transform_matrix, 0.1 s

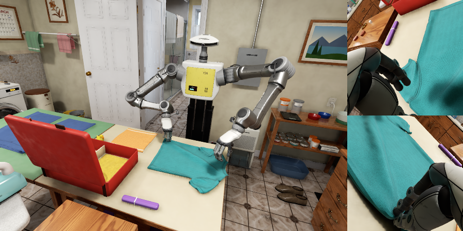R 486 -112 852, 4 2 -100, 91 42 4, 0, tips 16 39 136, 26 51 135, 7 52 137, -11 47 60. L 667 252 942, 6 6 -100, -70 72 0, 49, tips 13 -18 134, 25 -83 135, 6 -83 135, -11 -83 131. Base. Camera 1495 225 1497, -88 -27 -40, -31 95 4
right matrix: -0.419 0.907 0.037 0.486 0.908 0.418 0.015 -0.112 -0.002 0.040 -0.999 0.852; gripper: 0.000; thumb: 0.016 0.039 0.136; index: 0.026 0.051 0.135; middle: 0.007 0.052 0.137; ring: -0.011 0.047 0.060
left matrix: -0.715 -0.697 0.058 0.667 -0.695 0.717 0.061 0.252 -0.084 0.003 -0.996 0.942; gripper: 0.049; thumb: 0.013 -0.018 0.134; index: 0.025 -0.083 0.135; middle: 0.006 -0.083 0.135; ring: -0.011 -0.083 0.131
base: 0.000 0.000 0.000

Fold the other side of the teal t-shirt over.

right matrix: -0.442 0.896 0.036 0.481 0.897 0.442 0.016 -0.123 -0.001 0.039 -0.999 0.852; thumb: 0.019 0.061 0.128; index: 0.023 0.043 0.132; middle: 0.006 0.042 0.131; ring: -0.011 0.046 0.060
left middle: 0.007 -0.084 0.136
